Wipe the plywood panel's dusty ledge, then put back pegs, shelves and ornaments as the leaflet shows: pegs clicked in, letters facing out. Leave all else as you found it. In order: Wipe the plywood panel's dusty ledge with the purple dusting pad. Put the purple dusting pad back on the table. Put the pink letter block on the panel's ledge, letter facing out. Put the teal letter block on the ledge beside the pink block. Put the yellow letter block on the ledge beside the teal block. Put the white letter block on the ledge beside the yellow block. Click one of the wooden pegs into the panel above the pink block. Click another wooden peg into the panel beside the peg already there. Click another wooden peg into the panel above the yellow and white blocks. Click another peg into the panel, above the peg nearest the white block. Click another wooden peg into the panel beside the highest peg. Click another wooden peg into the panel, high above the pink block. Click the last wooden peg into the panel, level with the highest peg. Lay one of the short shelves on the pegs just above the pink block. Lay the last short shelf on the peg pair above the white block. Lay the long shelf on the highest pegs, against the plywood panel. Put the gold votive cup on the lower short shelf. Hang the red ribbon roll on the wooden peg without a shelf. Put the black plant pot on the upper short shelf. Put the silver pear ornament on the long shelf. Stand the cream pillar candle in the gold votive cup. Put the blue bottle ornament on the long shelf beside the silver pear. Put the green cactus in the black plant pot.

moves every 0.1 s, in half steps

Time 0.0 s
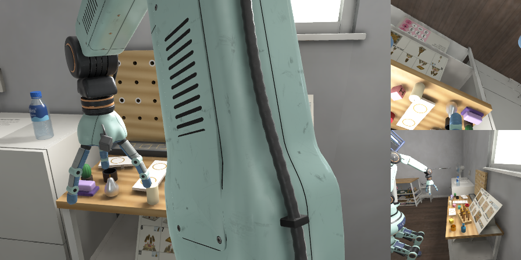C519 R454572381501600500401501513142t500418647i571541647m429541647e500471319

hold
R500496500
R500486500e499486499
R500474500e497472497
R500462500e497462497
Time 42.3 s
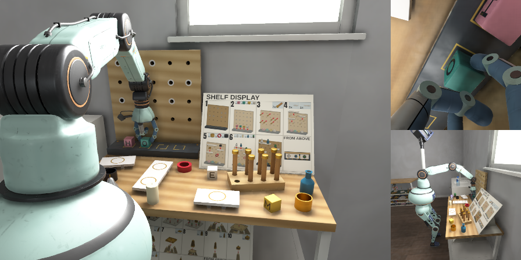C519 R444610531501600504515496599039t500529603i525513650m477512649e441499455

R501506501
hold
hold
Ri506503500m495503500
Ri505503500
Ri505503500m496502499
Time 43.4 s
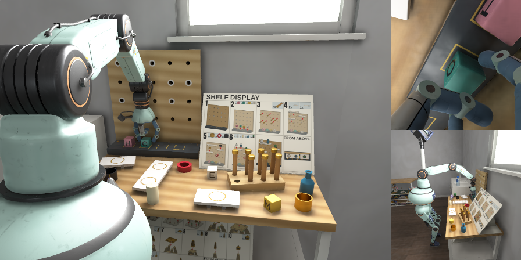C519 R445610531501600504515496599052t500529602i533519649m470517648e441500455

Ri500501499m497502499
Ri500500499
Ri499499499
hold
R500496500i500500499
R499480499
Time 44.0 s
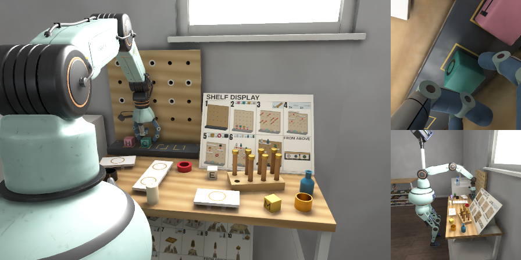C519 R445609531501600504515496599053t500529602i532519647m467519647e441500455

R499460496
R499446496
R505442493499500501500
R533442483497504500500
R568448470494510500500
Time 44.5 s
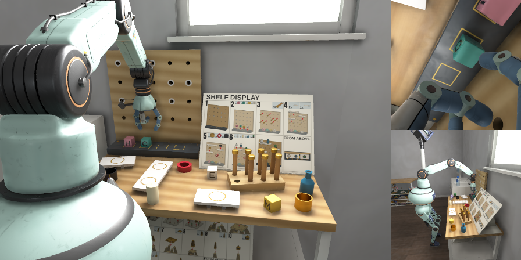C519 R449595528501600504517496599054t500529602i533519647m467519647e443488452

R597462457490514498500
R611476447489516497500
R616484440490516498500
R613486434490516498500
R611488428487516498500
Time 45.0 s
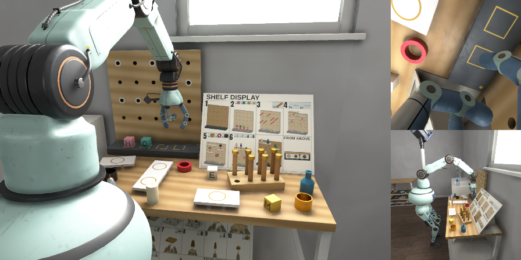C519 R479589512502600495531505595054t500529603i533519647m467519647e457478446

R609486424487518498500
R608486419490518498500
R602486416490516498500
R597488411490516498500
R590490406490516498500
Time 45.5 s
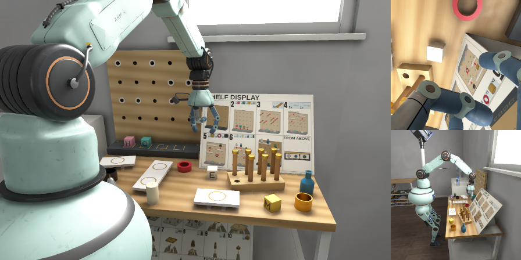C519 R506585489501599486546512588054t500529602i533519647m467519647e471471438

R585494400490518501500
R579498394491518502500
R572506390491520502500
R564514387494520503500
R558530386498520504500
